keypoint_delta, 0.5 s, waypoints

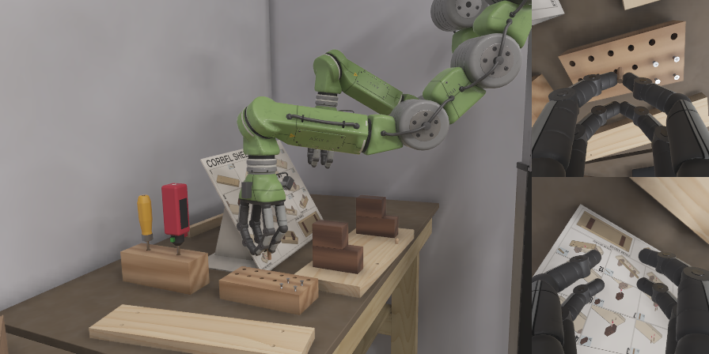R 138 200 1349, -14 99 -1, 9 0 -100, 39, tips 18 -28 147, 18 27 147, -18 27 147, -18 -27 147. L -18 312 962, -3 100 -7, 71 -3 -70, 3, tips 18 9 147, 18 -10 147, -18 -6 146, -18 6 146. Base. Camera 420, -1 17 98, 100 4 0

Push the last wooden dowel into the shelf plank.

R500500500500500505500500496t500500500i500500500m500500500r500500500 L577428539529494486539499481t500490495i500515494m500511495r500489495 B500500500
